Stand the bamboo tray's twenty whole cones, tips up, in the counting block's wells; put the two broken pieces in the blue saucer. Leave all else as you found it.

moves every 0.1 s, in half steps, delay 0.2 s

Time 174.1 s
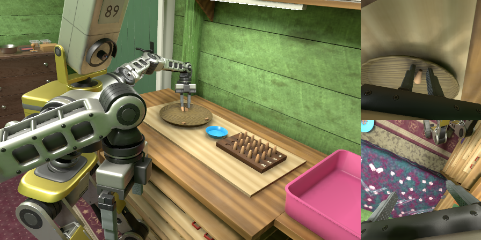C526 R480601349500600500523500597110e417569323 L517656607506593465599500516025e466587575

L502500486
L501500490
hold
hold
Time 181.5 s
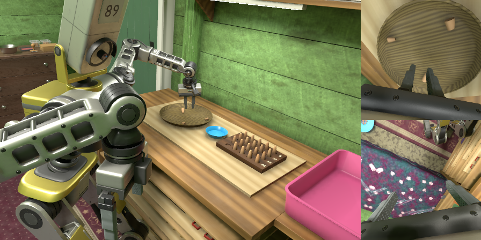C526 R480601349500600500523500597110e417569323 L516645587501595532400503496025e447572575

L487522521
L496514507
L499506502
hold
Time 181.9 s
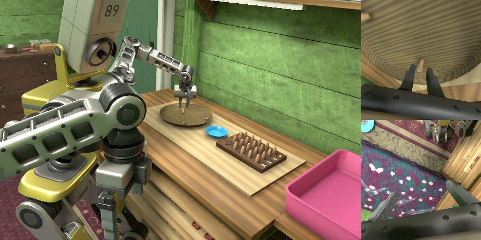C526 R480601349500600500523500597110e417569323 L513649592499593536400500498025e447571575

hold
L499516507
L500530516
L500534516
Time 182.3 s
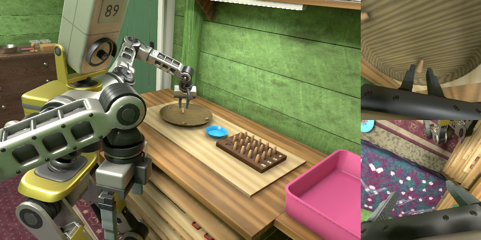C526 R480601349500600500523500597110e417569323 L513650592499593536400500498025e447571575

L501528511
L499518507
L499510504
hold
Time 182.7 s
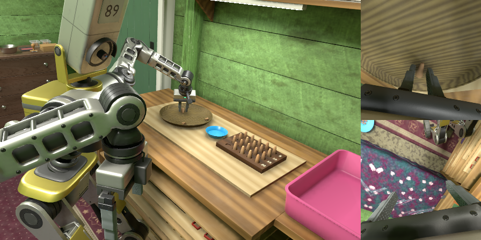C526 R480601349500600500523500597110e417569323 L513656595499593536400500497025e449573575

L500502500
L500500500500500500486
L500500500
hold
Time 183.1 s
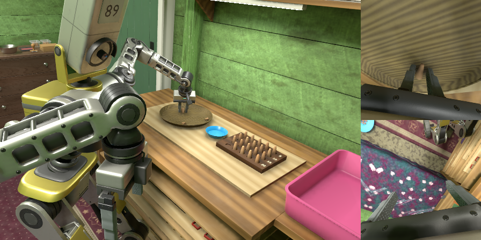C526 R480601349500600500523500597110e417569323 L513656595499593536400500498014e449573575

hold
L500500500500500500496
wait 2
L501484498
L504466495498500499500e487500499
L513452476490498494500
